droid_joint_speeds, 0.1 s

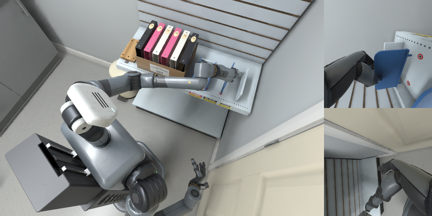R joints -41 13 9 96 -93 40 -140, 351 -281 608, 60 78 -17, 38 -47 -80, 96, tips 17 -13 122, 29 106 123, 6 107 125, -18 107 121. L joints 54 14 -45 76 16 -43 -23, 754 -75 911, 78 14 -61, -27 95 -14, 0, tips 16 -40 123, 24 -54 125, 6 -55 124, -13 -48 121. Torso joints 544. Base. Camera 89 -254 1752, 28 30 -91, 73 -68 0

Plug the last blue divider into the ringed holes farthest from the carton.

[0.00, 0.00, 0.00, 0.00, -0.01, 0.00, 0.01, 0.00, 0.000, 0.000, 0.000, 0.000, 0.000, 0.000, 0.000, 0.000, 0.000, 0.000, 0.000, 0.000, -0.07, 0.01, -0.01, -0.02, -0.04, 0.07, 0.00, 1.00, 0.000, 0.000, 0.000, 0.000, 0.000, 0.000, 0.000, 0.000, 0.000, 0.000, 0.000, 0.000, 0.000, 0.000, 0.000, 0.00]
